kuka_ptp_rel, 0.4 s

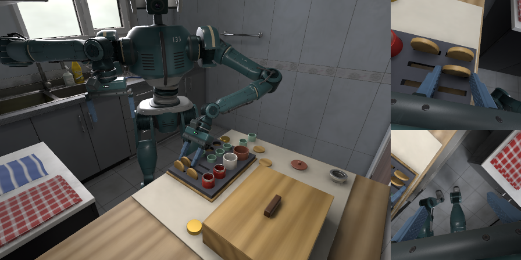R joints 104 55 -95 124 -80 91 -111, 367 -200 245, 0 0 -100, -1 -100 0, 110. L joints 61 43 -96 117 -144 43 36, 409 32 47, 37 -53 -77, -82 -57 0, 53. Torso joints 423. Base. Camera 1050 -77 534, -86 19 -48, 23 97 -3

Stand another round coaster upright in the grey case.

L: PTP_REL {A1 3.32, A2 1.81, A3 2.01, A4 3.57, A5 5.95, A6 3.50, A7 0.48}
